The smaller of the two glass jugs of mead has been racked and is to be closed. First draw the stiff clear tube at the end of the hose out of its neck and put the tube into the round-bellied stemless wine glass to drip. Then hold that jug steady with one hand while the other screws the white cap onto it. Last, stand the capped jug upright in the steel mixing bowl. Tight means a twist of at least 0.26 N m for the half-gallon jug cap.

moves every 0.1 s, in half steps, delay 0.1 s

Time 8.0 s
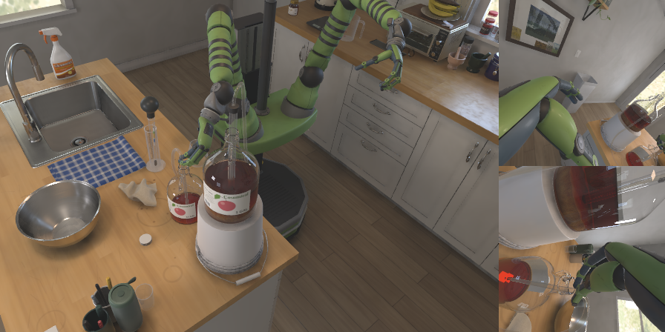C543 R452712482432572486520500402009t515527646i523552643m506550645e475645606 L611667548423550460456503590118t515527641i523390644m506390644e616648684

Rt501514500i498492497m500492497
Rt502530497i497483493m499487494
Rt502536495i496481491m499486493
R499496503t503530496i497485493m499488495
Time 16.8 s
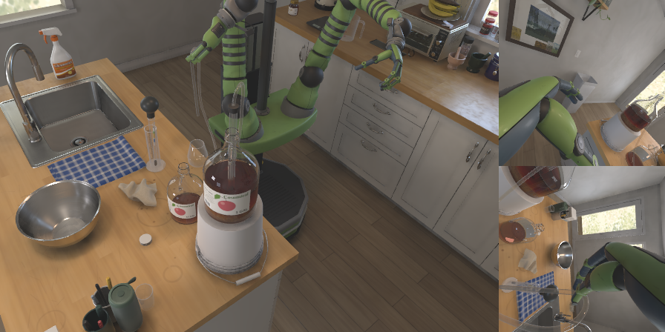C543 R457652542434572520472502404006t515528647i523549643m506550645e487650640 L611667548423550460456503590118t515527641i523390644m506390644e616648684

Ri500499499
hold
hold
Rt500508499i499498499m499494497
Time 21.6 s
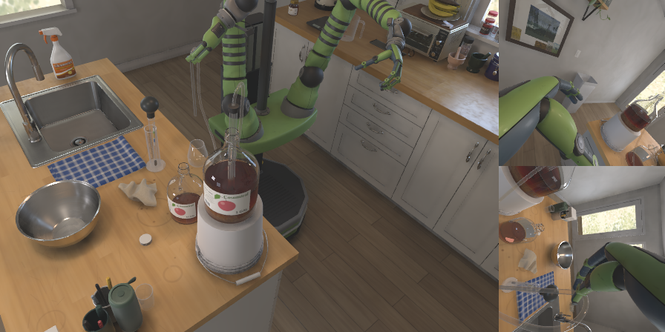C543 R457652542434572520472502404005t515529647i522549643m506550645e487650640 L611667548423550460456503590118t515527641i523390644m506390644e616648684

Rt500506500i500499500m499494498
Rt500507500
Rt500508499i499498499
Rt500510500m500494497
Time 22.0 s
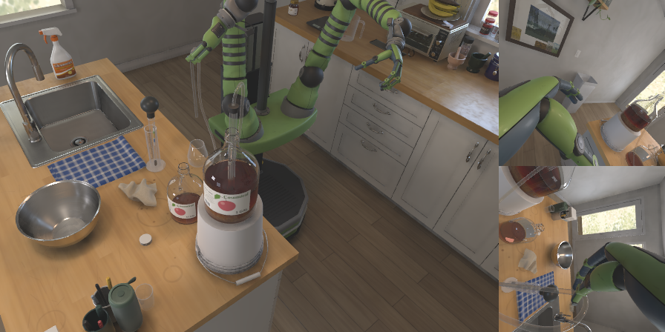C543 R457652542434572520472502404006t515528647i523548643m506550645e487650640 L611667548423550460456503590118t515527641i523390644m506390644e616648684

Rt500511500i499497499
Rt501512500m500493497
Rt501513499i499496498
Rt501514499i499495498
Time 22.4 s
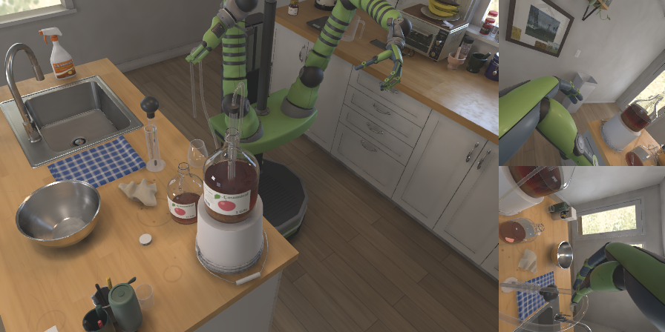C543 R457652542434572520472502404005t515528647i522548643m506550645e487650640 L611667548423550460456503590118t515527641i523390644m506390644e616648684

Rt501515499m500492496
Rt501516499i499494497
Rt501517499
Rt501512500i499496498m499493497
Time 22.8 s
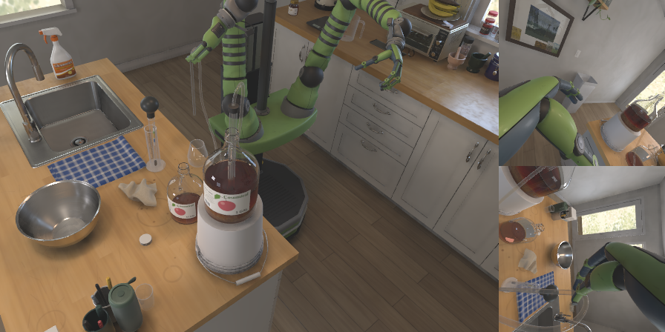C543 R457652542434572520472502404005t515529646i522548643m507550645e487650640 L611667548423550460456503590118t515527641i523390644m506390644e616648684

Rt500509500i500498499m499494497
Rt500508499
Rt500509499
Rt500511500m500493497
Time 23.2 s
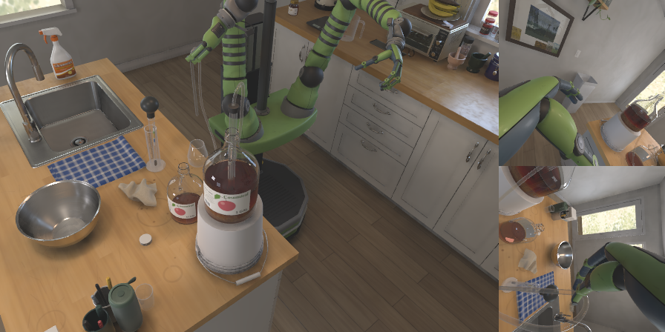C543 R457652542434572520472502404005t515528646i523548643m506550645e487650640 L611667548423550460456503590118t515527641i523390644m506390644e616648684

Rt501512500i499497499
Rt501513500
Rt501514499i499495498
Rt500512499i499496498
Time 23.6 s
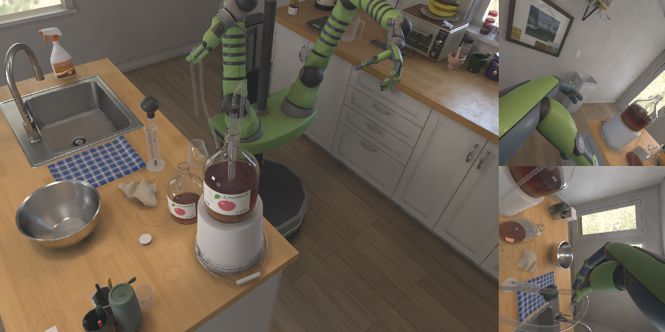C543 R457652542434572520472502404005t515529647i522548643m506550645e487650640 L611667548423550460456503590118t515527641i523390644m506390644e616648684

Rt500506500i500499500m500494498
Rt500507500
Rt500508500i500499499m500494497
Rt500510500i499498499
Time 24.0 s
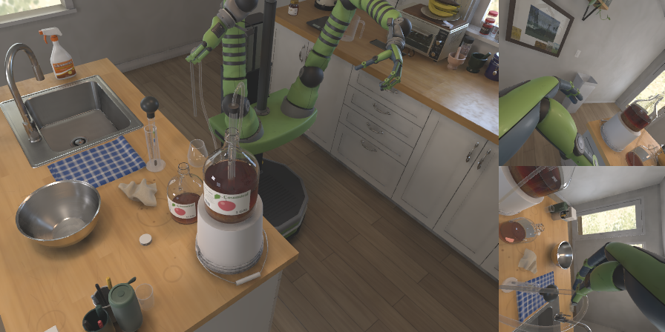C543 R457652542434572520472502404006t515528647i523548643m507550645e487650640 L611667548423550460456503590118t515527641i523390644m506390644e616648684

Rt500511500i499497499m499494497
Rt500512500m499493497
Rt500512499i499496498
Rt501513499i499496498
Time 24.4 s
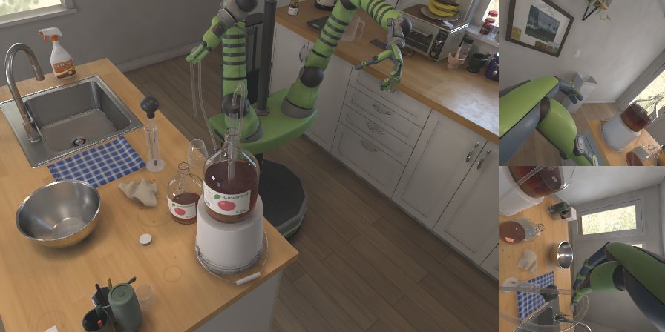C543 R457652542434572520472502404005t515529647i522548643m506550645e487650640 L611667548423550460456503590118t515527641i523390644m506390644e616648684

Rt501511499i500497498
Rt501512499i500496498
Rt501513499
Rt501515499i499495498m500492496
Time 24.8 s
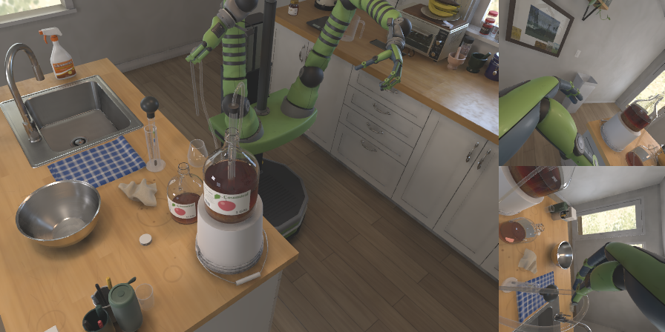C543 R457652542434572520472502404005t515529646i523548642m506550645e487650640 L611667548423550460456503590118t515527641i523390644m506390644e616648684

Rt501516499
Rt501515499
Rt500510500i499498499m500493497
Rt500506500i499500500m500494498
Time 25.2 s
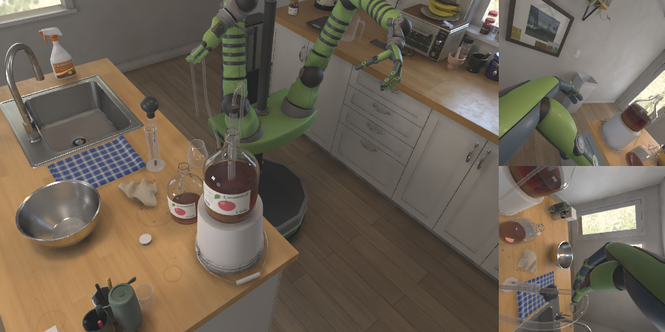C543 R457652542434572520472502404005t515529646i523547642m506550645e487650640 L611667548423550460456503590118t515527641i523390644m506390644e616648684

hold
Rt500507500i500498500
Rt500509500i500497499
Rt500510500m499493497
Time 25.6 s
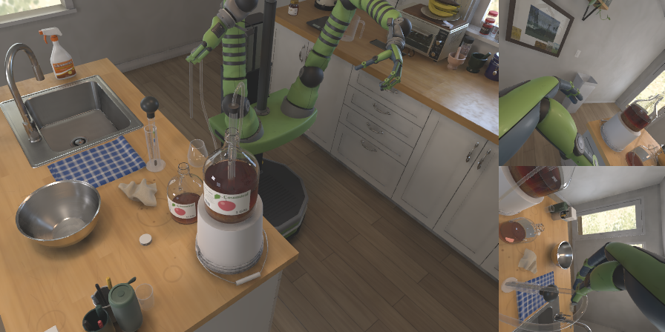C543 R457652542434572520472502404006t516528646i523548643m507550645e487650640 L611667548423550460456503590118t515527641i523390644m506390644e616648684

Rt500511500i499497499
Rt500512499i499497498
Rt500513499i499496498m499492496
Rt500511500i499497499m500493497
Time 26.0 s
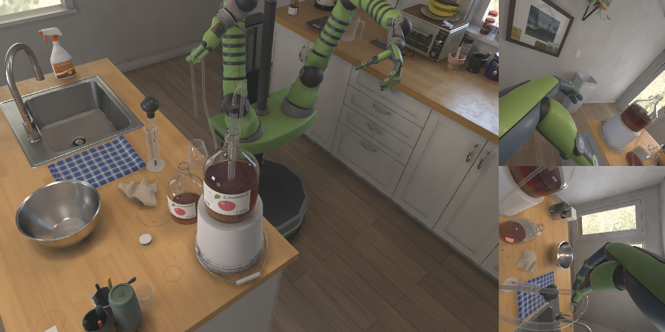C543 R457652542434572520472502404005t515529646i523548643m506550645e487650640 L611667548423550460456503590118t515527641i523390644m506390644e616648684

Rt500512500i499497499
Rt500513499i499496498m500492496
Rt500510499i500497499m499493497
Rt500507500i500499500m499494498
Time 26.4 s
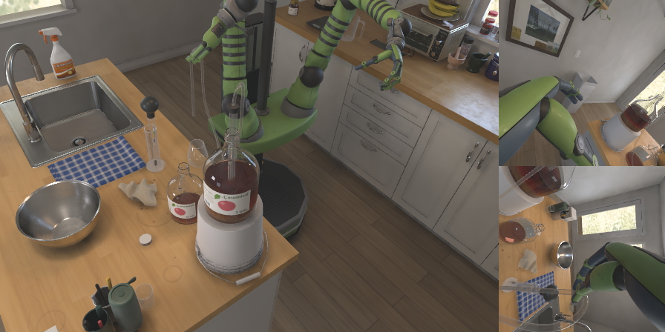C543 R457652542434572520472502404005t515529647i522548643m507550645e487650640 L611667548423550460456503590118t515527641i523390644m506390644e616648684

hold
Rt500509500i499499499m500494497
Rt500510500i499498499m500494497
Rt500511500m500493497
